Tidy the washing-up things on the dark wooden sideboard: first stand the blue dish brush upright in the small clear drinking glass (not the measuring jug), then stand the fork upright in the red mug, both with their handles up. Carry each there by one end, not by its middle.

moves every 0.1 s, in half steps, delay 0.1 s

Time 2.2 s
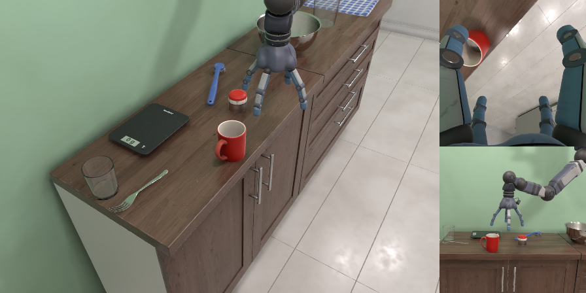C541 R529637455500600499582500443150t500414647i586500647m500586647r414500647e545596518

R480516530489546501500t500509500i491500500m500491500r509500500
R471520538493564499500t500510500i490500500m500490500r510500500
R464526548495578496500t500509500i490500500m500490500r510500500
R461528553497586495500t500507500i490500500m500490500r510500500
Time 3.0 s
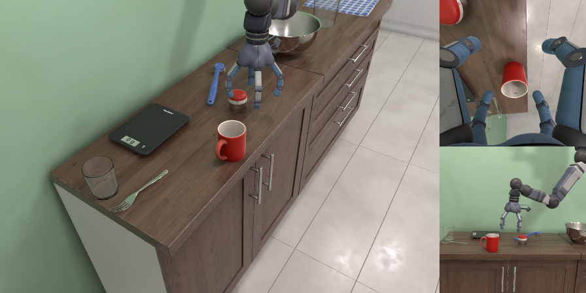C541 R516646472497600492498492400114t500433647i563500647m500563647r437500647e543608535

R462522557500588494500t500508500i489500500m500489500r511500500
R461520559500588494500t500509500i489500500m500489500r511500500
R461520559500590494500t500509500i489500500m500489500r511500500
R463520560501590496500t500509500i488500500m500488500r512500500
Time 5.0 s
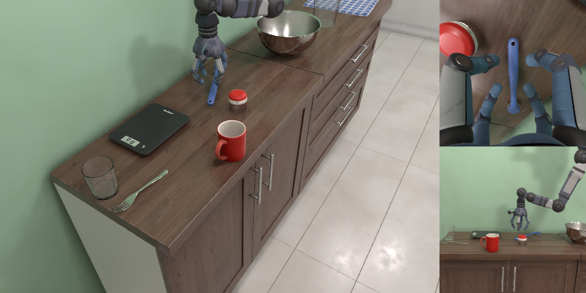C541 R485662521500600500440500580058t500463646i537500647m500537647r463500647e537617559

R499528502
R496546502
R496562502500498500500
R497564500
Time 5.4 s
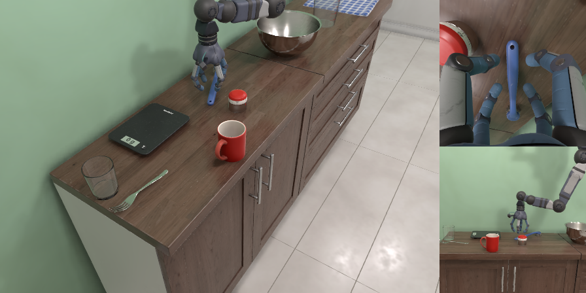C541 R485671521500600500440500580058t500463646i537500647m500537647r463500647e538617560

R497558500
R497542500
R499528502
R500516500
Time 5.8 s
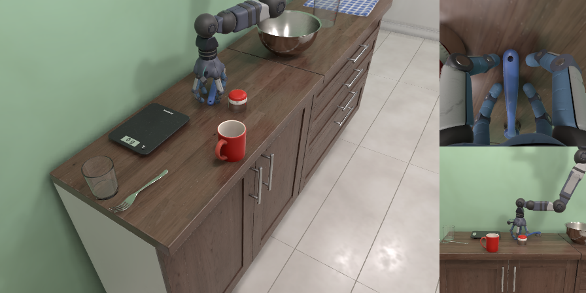C541 R484680521500600500440500580058t500463646i537500647m500537647r463500647e538617560

R500508500
R502508501t500503500i497500500m500497500r504500500
Rt500504500i496500500m501496500
Rt500504500
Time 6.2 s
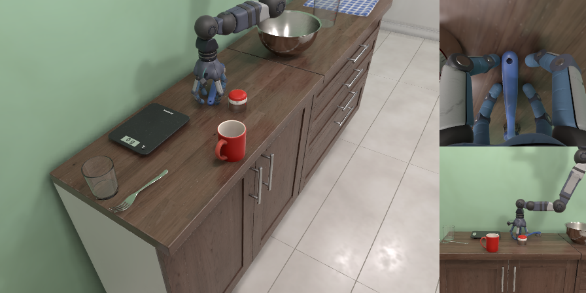C541 R484681521500600500440500580054t500465646i535500646m499536646r464500646e538617561

Rt500504500i496500500m501496500r504500500
Rt500504500i496500500m500496500r504500500
R502508501t500504500
Rt500504501i496500501m500496501r504500501
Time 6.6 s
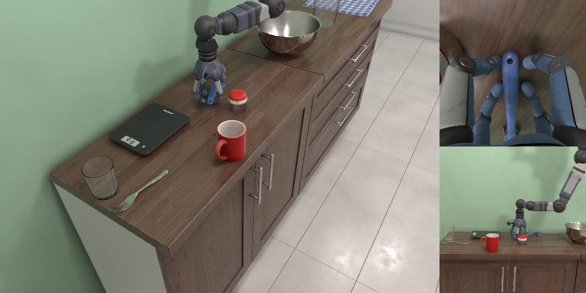C541 R484681521500600500440500580048t500468646i531500646m500532646r467500646e538617560

Rt500504501
Rt500505500i496500500m500496500r504500500
Rt500506499i495500500m500495500r505500500
Rt500506499i495500500m500495500r505500500
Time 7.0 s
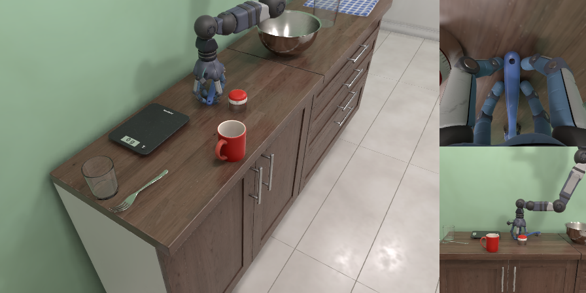C541 R484681520500600500440500580039t500473647i527500647m500528646r471500647e538617560

Rt500503500i498500500m500495500r505500500
Rt500502499i497500499m500498499r502500499
Rt500506498i491500497m500492497r508500497
Rt500510495i486500494m500486494r513500494
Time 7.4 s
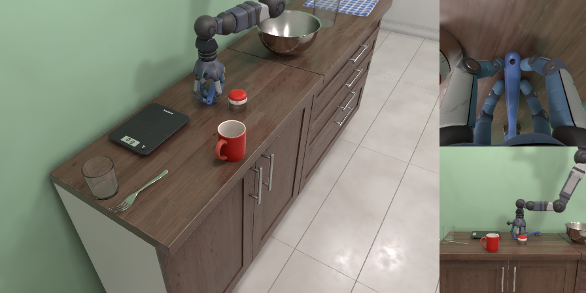C541 R484681520500600500440500580036t500474647i525500646m500526646r473500646e538617560

Rt500512495i484499493m500485494r515501494
Rr513502495
Rt500510496i486497494m498488495
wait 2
Ri486495494r511504495
hold
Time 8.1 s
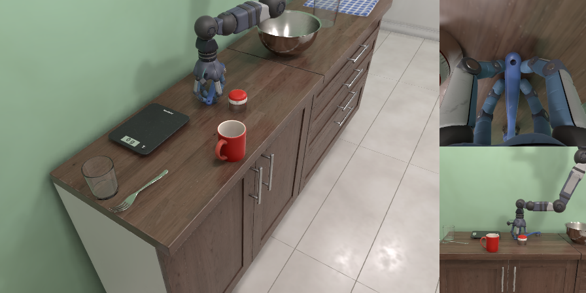C541 R484682520500600499440500580032t500476646i523502645m501524645r476498645e538617560

R503500503
R503490503
R500468500499500502500
R497444497496500505500i486494494m496488495r511505496
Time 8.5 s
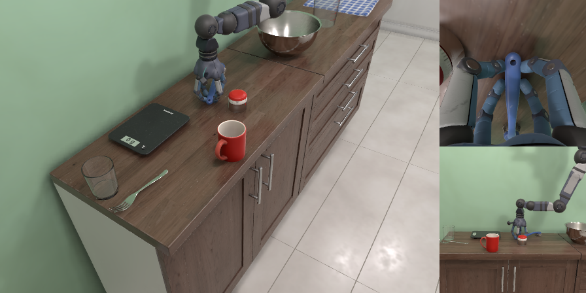C541 R484678521500600499440500580032t500476646i523502645m501524645r476499645e538617561

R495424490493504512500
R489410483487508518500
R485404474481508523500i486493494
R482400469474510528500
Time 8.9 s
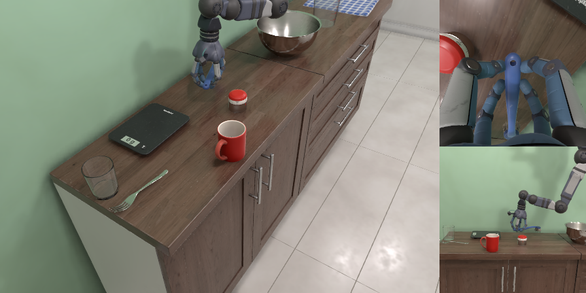C541 R481660517486598489443501582032t500476646i523501645m501524645r475499646e541618562

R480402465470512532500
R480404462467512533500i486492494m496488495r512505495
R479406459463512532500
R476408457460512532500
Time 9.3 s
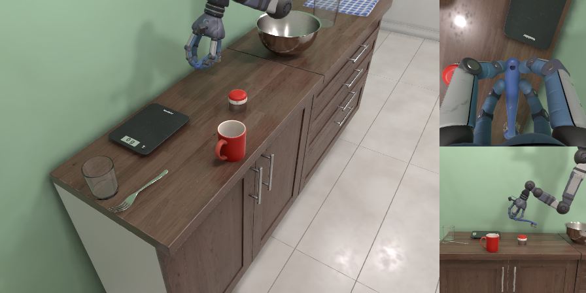C541 R476638508462587468450510586016t500484643i514495641m498516642r483502642e544619564

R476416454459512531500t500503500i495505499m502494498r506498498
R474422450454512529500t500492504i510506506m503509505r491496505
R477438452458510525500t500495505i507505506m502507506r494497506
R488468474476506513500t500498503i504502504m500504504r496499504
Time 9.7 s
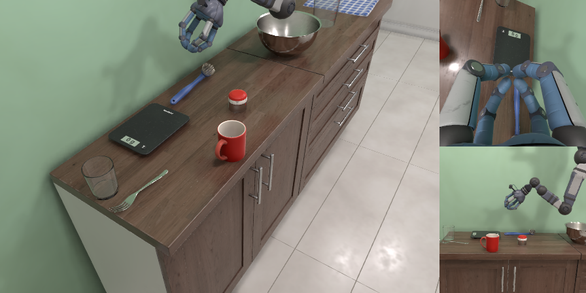C541 R471622498444566450453525585019t500481645i515499644m500516644r483500644e547620565

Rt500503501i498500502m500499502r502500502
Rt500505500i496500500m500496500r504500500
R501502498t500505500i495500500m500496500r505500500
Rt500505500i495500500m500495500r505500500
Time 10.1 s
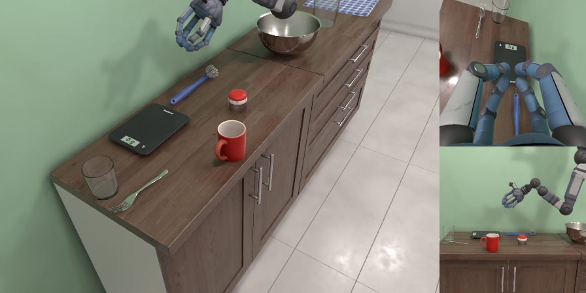C541 R470619496440560447454529584015t500485647i514500646m500516646r484500647e548620566

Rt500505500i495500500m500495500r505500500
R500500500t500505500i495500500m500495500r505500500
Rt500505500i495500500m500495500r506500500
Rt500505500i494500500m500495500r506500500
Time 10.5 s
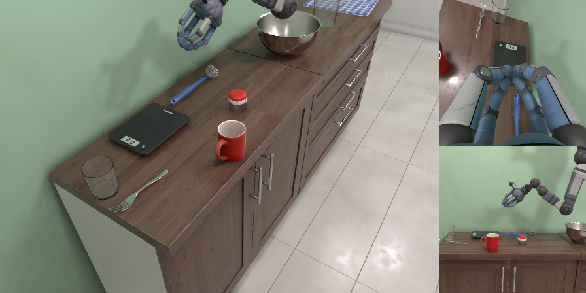C541 R470619496441560447454529584005t500490647i510500647m500511647r489500647e548620566

R499502502t500498499i502500499m500500499r499500499
R496512507507500495500t500494499i506500499m500504499r495500499
R490526515513502488500t500491499i509500499m500508499r492500499
R481544526522504480500t500490500i511500500m500511500r489500500
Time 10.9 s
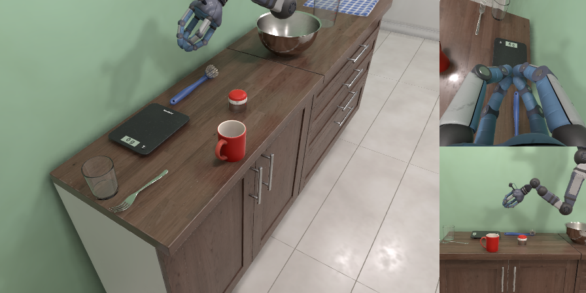C541 R469622498443565450455527585012t500485647i514500647m500514646r486500647e546620565

R473562538529506472500t500489500i512500500m500512500r488500500
R468576547534508463500t500489500i512500500m500512500r488500500
R465584551536510457500t500489500i512500500m500512500r488500500
R463586553536512454500t500489500i512500500m500512500r488500500
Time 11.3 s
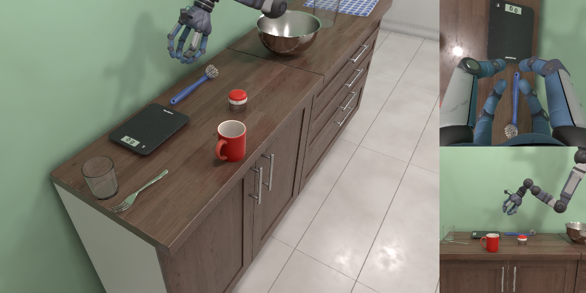C541 R463639508461587471466515593040t500471647i528500647m500528646r472500646e536616559

R463586553534514453500t500492500i510500500m500509500r491500500
R466580550529512456500t500495500i506500500
R471572544525510461500
R480554533517508470500
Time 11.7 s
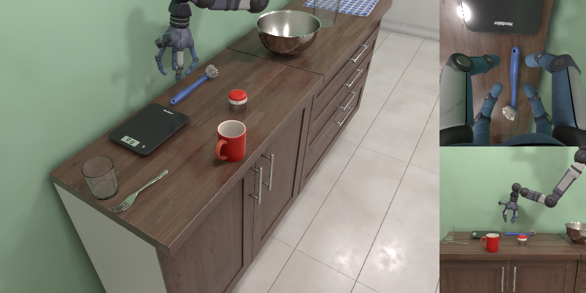C541 R457657519491599495478503597057t500463647i537500647m500536646r464500646e520608554

R488534521511506481500
R497518510506502490500
hold
hold
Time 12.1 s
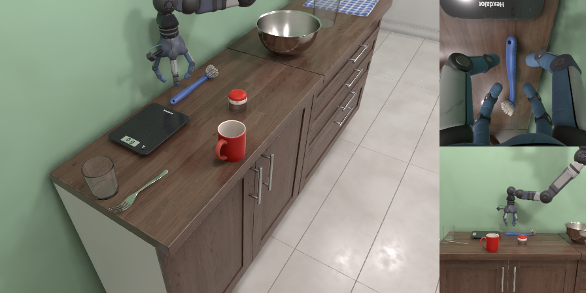C541 R455661522500600500480500598058t500463647i537500647m500536646r463500647e514604553

R500514500
R500532500500502500500
R501552498
R501566498
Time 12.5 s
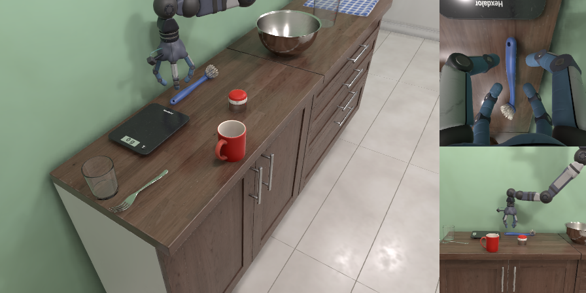C541 R455668522501600500481500598058t500463647i537500647m500536646r463500647e514604553

R501566498499502502500
R500554500
R500534500
R499518502
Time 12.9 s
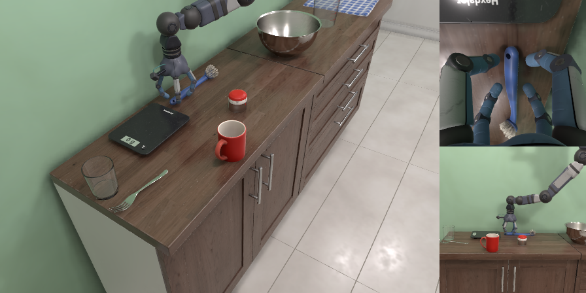C541 R455679522500600500482500598058t500463647i537500647m500536646r463500647e513603553

hold
hold
Rt500502500i498500500m500499500r502500500
Rt500505500i495500500m500496500r505500500
Rt500505500i495500500
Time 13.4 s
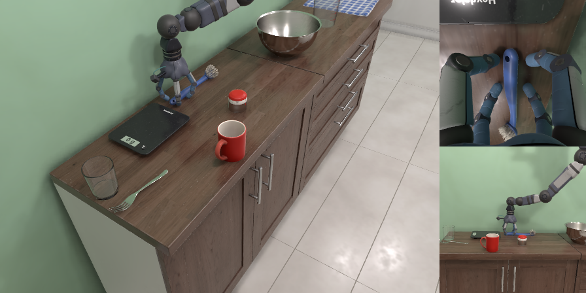C541 R455680522500600500482500598057t500463647i537500647m500536646r464500646e513603553

Rt500505500i495500500m500496500r505500500
Rt500505500i495500500m500496500r505500500
Rt500505500i495500500m500496500r505500500
Rt500505500i495500500m500496500r505500500
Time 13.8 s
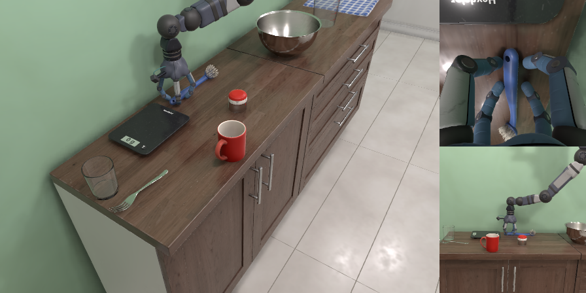C541 R455680522500600500482500598044t500471647i530500647m500531646r470500647e513603553

Rt500505500i495500500m500496500r505500500
Rt500505500i495500500m500496500r505500500
Rt500505500i494500500m500496500r505500500
Rt500505500i499500500m500496500r500500499
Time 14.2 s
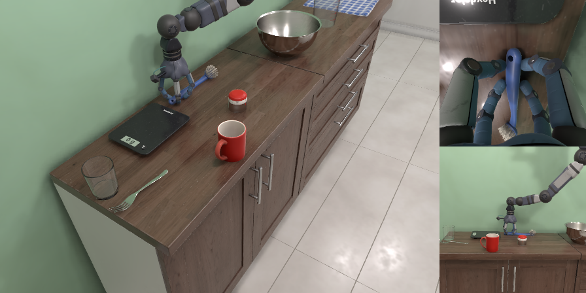C541 R455680522500600500482500598034t500477647i525501647m500527646r475500647e513603553

Rt500501500i498499499m500499500r502500499
R500502500t500505497i490499496m500493497r509500496
Rt500510495i483499493m500486494r516500494
Rt500513493i479499490m500482491r519501491
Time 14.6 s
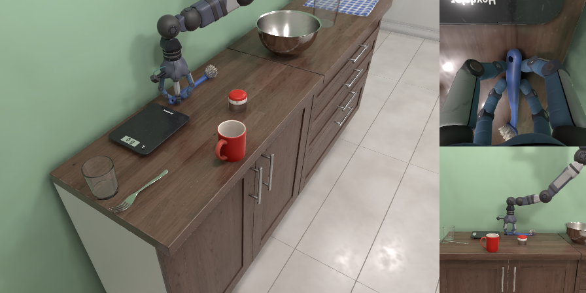C541 R455681522500600500482500598028t500479646i523502647m501524646r479499645e513603553

Ri481497491m499483492r516502493
Ri482495491m497485493r514504493
Ri489494495m496492497r511505495
Ri489493495
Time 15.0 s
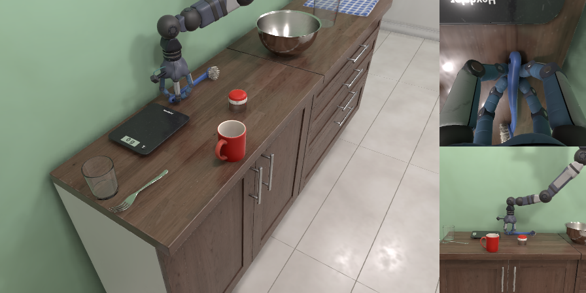C541 R455681522500600500482500598019t500483644i517504644m502517643r483497644e513603553

hold
Ri489492495m495492497
hold
Ri489490494m494492496r511506495
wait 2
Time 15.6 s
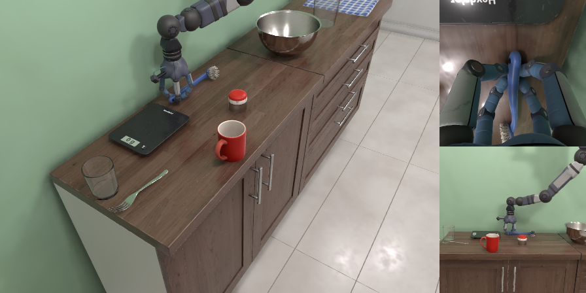C541 R455681522500600500482500598019t500483644i517503644m502517643r483498644e513603553

Ri489489495r511507495
R500498500
R500492500
R500484500t500510495i489488494m493493497r511508494
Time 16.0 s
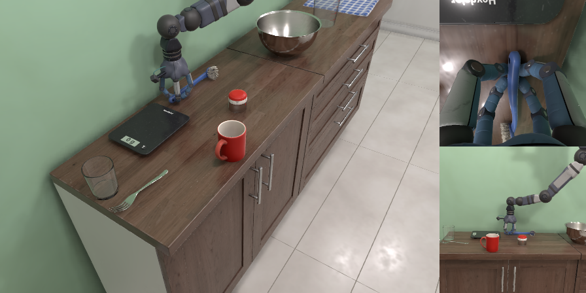C541 R455680522500600500482500598019t500483644i517502644m502517643r483498644e513603553

R500466497
R500448494499500504500
R500426487494500510500m492492496
R501410480490502518500
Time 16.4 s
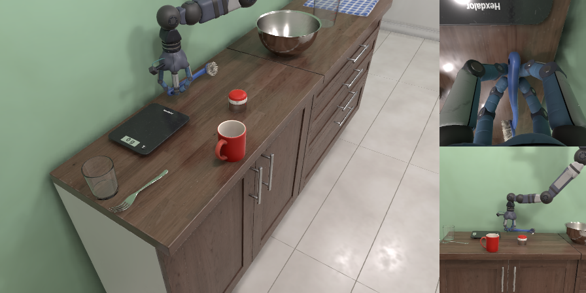C541 R455669521496600497482502598019t500483644i517502644m502518644r483498644e517606554

R500402469485502524500r512508493
R498402465480502530500
R499402457477504533500
R500402456475504536500m491492496r512509493
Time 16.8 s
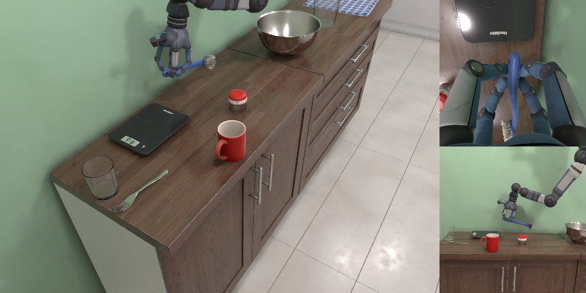C541 R454647513474595484483512598019t500483644i517502644m502518644r483498644e524611555

R499404452472502536500
R500410450468502535500
R501416446463502537500
R502424444462502536500
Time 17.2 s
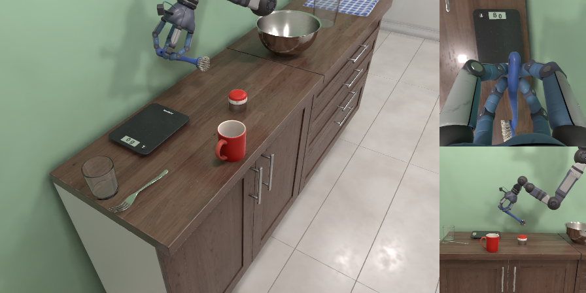C541 R454626501449578463479530593019t500483644i517502644m501518644r483498644e532614557

R501434446463500534500
R503444447463500532500m490492496r513510493
R505452444459498531500
R503458437456496531500
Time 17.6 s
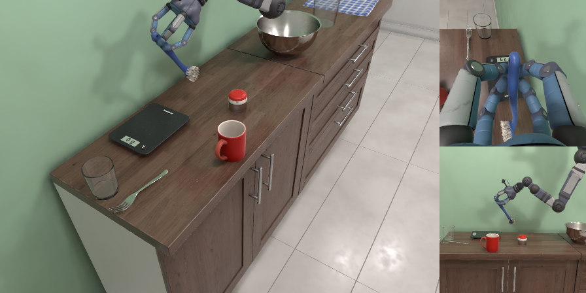C541 R454613489433549445469549581019t500483644i517502644m501518644r483498644e539617560

R503466434454496529500
R501474433453494528500
R500484438454494527500
R499492442459494523500
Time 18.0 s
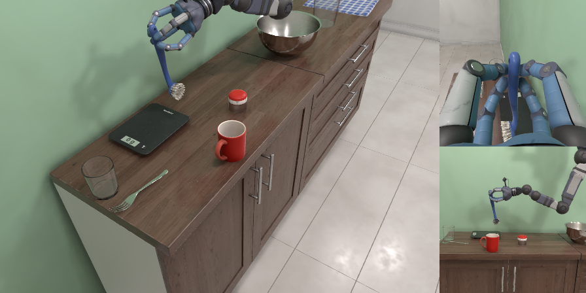C541 R454605474429513431454566560019t500483644i517502644m501518644r483498644e544619561

R499496452469494518500
R499498467478494513500
R500500484486498507500t501510495i490488495m489491496r513511493
hold
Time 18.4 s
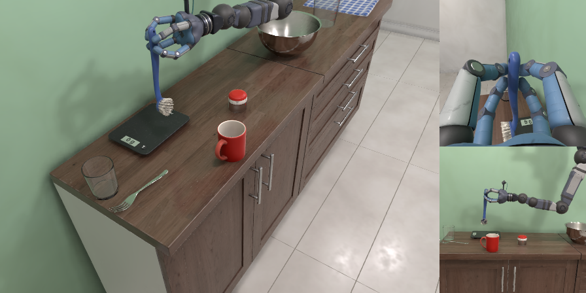C541 R454604467431493428446570546019t500483644i517502644m501518644r483498644e543618559

hold
hold
B504500500
B515500500
